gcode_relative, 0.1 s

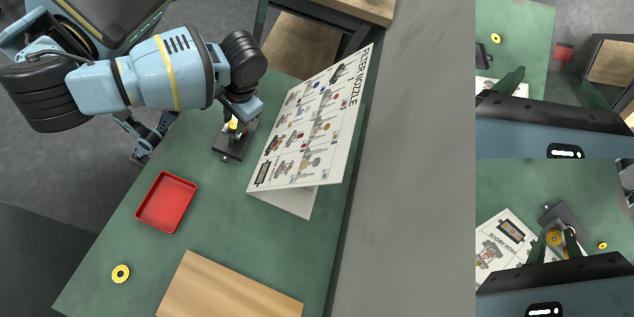R 565 -182 138, 0 1 -100, -93 38 0, 35. L 487 221 197, 0 0 -100, 0 100 0, 110. Base. Camera 674 -513 650, -10 43 -90, 90 43 10

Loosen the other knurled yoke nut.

T1 G91 G1 X-0.4 Y-0.9 Z0.9 A0.0 B0.0 C11.1 S23.3
